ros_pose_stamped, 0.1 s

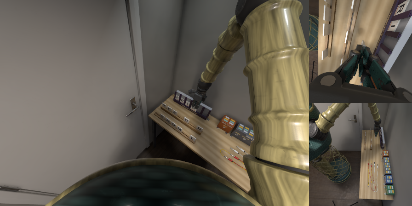R 747 -304 983, 0 0 -100, 76 -65 0, 4. Base. Head 2 48. Camera 129 2 1691, 67 2 -74, 3 -100 0
pose: {position: {x: 0.7468, y: -0.3038, z: 0.9828}, orientation: {x: -0.909, y: -0.416, z: -0.001, w: 0.001}}
gripper: {position: 0.0041}
base: {forward: 0.0000, left: 0.0000, turn_left: 0.000}
head: {pan: 0.035, tilt: 0.838}

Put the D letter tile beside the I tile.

pose: {position: {x: 0.7956, y: -0.3233, z: 0.9908}, orientation: {x: -0.909, y: -0.416, z: -0.003, w: -0.002}}
gripper: {position: 0.0000}
base: {forward: 0.0001, left: 0.0000, turn_left: 0.000}
